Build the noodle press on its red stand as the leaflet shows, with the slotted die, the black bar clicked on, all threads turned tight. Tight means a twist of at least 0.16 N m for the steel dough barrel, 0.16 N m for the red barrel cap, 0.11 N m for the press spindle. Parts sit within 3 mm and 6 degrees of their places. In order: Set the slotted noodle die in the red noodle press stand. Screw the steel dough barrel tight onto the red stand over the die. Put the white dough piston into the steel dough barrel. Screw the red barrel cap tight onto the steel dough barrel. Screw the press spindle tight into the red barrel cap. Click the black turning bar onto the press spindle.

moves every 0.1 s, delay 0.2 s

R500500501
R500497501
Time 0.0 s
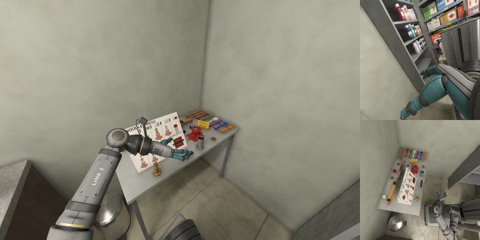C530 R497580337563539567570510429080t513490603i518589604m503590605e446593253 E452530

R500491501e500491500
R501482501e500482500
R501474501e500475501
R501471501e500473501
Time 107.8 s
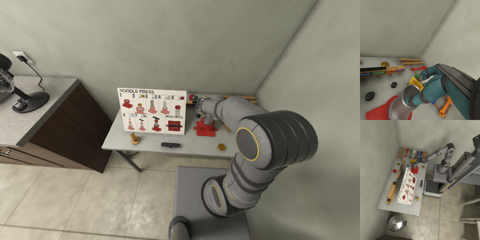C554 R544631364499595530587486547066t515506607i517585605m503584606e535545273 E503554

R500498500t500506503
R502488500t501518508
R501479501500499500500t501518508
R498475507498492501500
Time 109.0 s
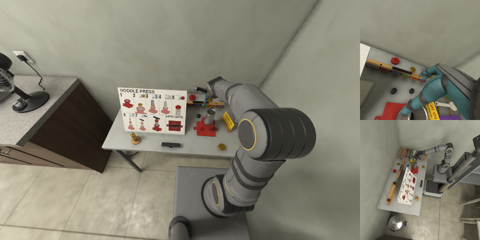C554 R535623378481598501537506593078t513494605i517585605m503584606e539546280 E503554

R484531539500457498500
R484539538504458496500
R484544537507459495500
R485547536509461494500
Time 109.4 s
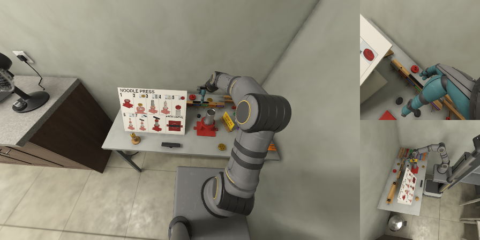C554 R529634392487599490483508598078t513494605i517585605m503584606e548557299 E503554

R486546534509463494500
R489539528508469495500
R491530521506477496500
R495518512504486498500
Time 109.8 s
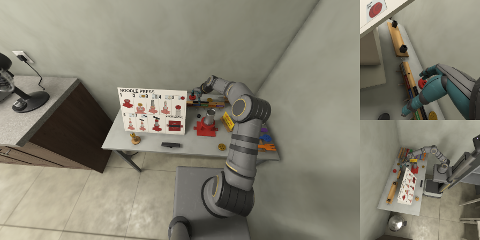C554 R524650405498600497441502581078t513494605i517585605m503584606e554576314 E503554

R498509505
R500502501
hold
hold
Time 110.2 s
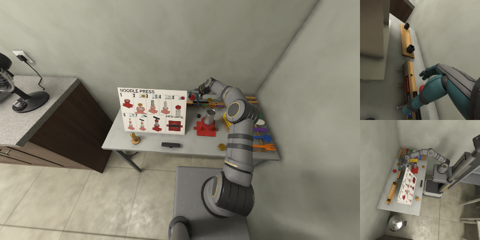C554 R522654408500600500431500573078t513494605i517585605m503584606e554583318 E503554

hold
hold
hold
R501499499
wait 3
B503500500
B513500499
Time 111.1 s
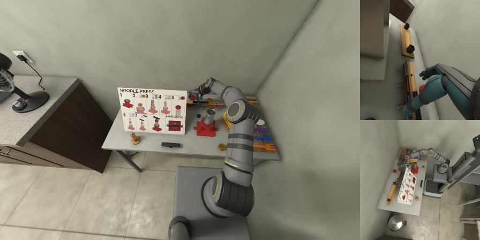C554 R523654408500600500431500573078t513494605i517585605m503584606e554582318 E503554

B528501498
B542502497
R500503503 B550503496
B551503496
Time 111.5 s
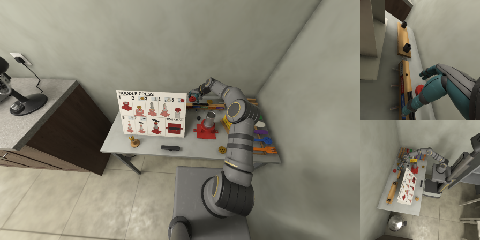C554 R522654408500600500431500573078t513494605i517585605m503584606e554583319 E503554

B544502497
B532501498
B515501499
hold
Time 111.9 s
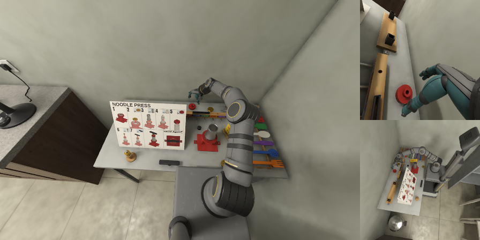C554 R522655407500600500431500573078t513494605i517585605m503584606e554582316 E503554

hold
hold
hold
hold
